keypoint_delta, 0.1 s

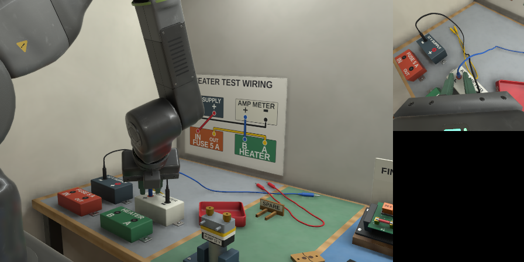R -103 284 769, -11 75 66, 98 0 17, 22. Base. Camera 347, 0 20 98, 100 0 0

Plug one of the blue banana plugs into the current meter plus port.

R502489490500501499500501499 B500500500
